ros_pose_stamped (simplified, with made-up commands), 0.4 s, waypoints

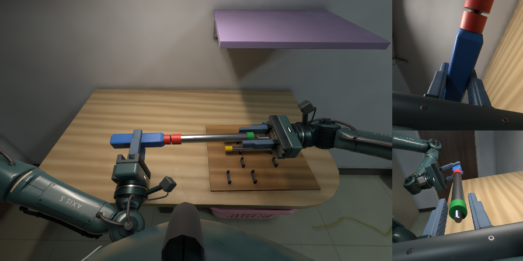R 417 -148 181, 2 100 -2, 100 -2 5, 34. L 429 127 179, 99 1 17, 17 -2 -99, 29. Base. Head -3 46. Camera 110 -4 528, 70 -4 -72, -5 -100 0
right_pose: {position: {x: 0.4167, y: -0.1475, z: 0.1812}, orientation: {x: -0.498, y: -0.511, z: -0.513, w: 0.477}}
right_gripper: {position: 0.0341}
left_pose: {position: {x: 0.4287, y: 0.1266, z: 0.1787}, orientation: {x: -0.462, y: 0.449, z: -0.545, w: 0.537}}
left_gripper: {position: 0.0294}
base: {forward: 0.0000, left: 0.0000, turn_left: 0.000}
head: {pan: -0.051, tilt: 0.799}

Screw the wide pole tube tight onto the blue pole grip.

right_pose: {position: {x: 0.4162, y: -0.1474, z: 0.1807}, orientation: {x: -0.214, y: -0.681, z: -0.673, w: 0.194}}
right_gripper: {position: 0.0335}
left_pose: {position: {x: 0.4287, y: 0.1270, z: 0.1794}, orientation: {x: -0.464, y: 0.450, z: -0.544, w: 0.535}}
left_gripper: {position: 0.0000}
base: {forward: 0.0001, left: 0.0004, turn_left: 0.000}
